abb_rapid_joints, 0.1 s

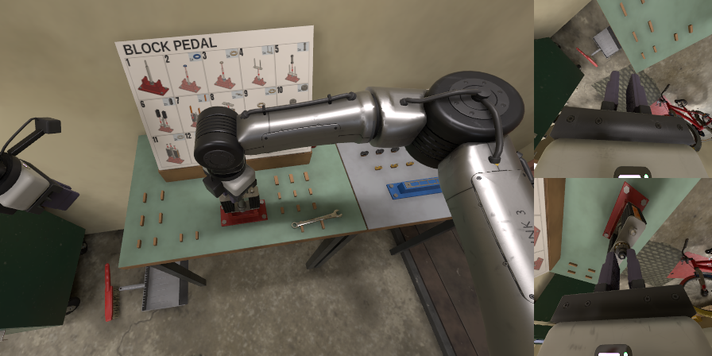R joints 96 13 -98 100 94 -82 136, 463 28 151, 0 0 -100, -77 -64 0, 15. L joints 109 69 -105 115 96 -79 5, 470 346 203, 13 -11 -98, -65 -76 0, 15. Torso joints 273. Base. Head -8 60. Camera 226 -9 605, 49 -7 -87, -14 -99 0
T_ROB_R: MoveAbsJ [96.2,13.5,-98.3,100.4,94.5,-82.2,136.1], vmax, fine, tool0;
T_ROB_R: g_MoveTo 15.3;
T_ROB_L: MoveAbsJ [108.6,69.2,-105.4,115.2,96.1,-79.1,4.9], vmax, fine, tool0;
T_ROB_L: g_MoveTo 15.2;
Set_torso [272.8];
Set_base [0.0,0.0,0.0];
Set_head [-8.3,60.1];

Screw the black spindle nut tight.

T_ROB_R: MoveAbsJ [95.9,14.3,-97.8,101.5,94.2,-82.6,106.5], vmax, fine, tool0;
T_ROB_L: MoveAbsJ [108.8,69.1,-105.3,115.1,96.2,-79.3,4.9], vmax, fine, tool0;
Set_torso [271.7];
Set_base [0.0,0.1,0.0];
